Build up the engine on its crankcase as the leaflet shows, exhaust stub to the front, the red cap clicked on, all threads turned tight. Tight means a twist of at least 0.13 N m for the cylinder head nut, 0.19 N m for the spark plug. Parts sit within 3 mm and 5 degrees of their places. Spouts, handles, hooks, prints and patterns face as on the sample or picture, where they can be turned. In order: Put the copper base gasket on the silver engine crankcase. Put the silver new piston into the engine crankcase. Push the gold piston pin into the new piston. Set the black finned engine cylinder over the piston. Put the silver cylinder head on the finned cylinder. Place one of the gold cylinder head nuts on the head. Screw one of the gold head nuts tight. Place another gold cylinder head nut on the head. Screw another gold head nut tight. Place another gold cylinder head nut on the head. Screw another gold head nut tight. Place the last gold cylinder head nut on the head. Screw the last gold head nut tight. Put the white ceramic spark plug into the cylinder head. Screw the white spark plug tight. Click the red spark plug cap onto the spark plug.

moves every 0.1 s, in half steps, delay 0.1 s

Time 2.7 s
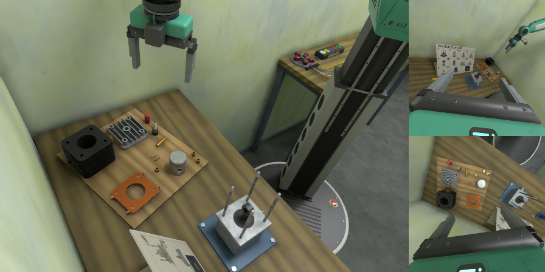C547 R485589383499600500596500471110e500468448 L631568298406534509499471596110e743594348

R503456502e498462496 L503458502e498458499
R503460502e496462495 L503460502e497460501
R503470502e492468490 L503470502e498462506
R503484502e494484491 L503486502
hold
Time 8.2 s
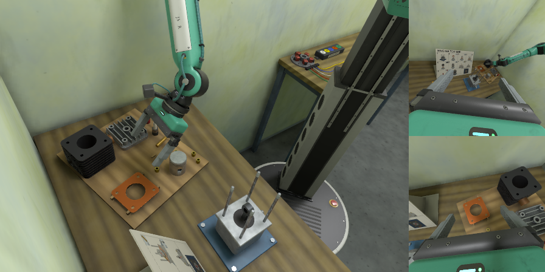C547 R473645374448577463442500581110e488533455 L631558298406534509499471596110e744583349

hold
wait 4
R505516504500496500500
R509536505500490500500
R511560506500482500500
R507576503499476502500
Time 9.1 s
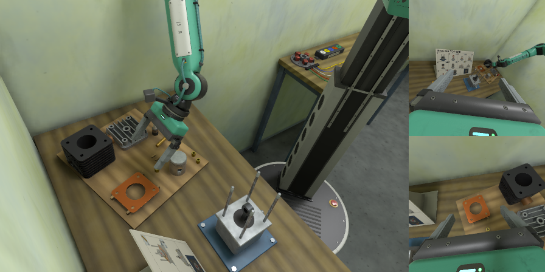C547 R474650374450577461438500578110e489535454 L631558298406534509499471596110e744583349

R504586500497472501500 L502498501
R502582494497474501500
R500562494500482500500
R498540493500490500500e512532479
R498518495
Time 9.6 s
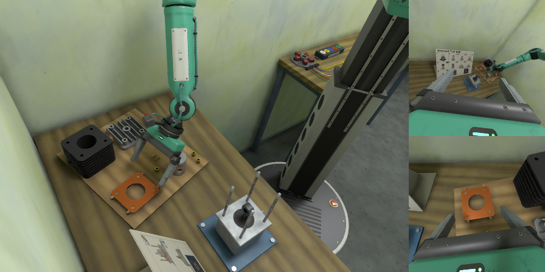C547 R474670373459577451423500564110e493549450 L631558298406534509498471596110e744583349

R501504498
hold
hold
hold
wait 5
R495510492
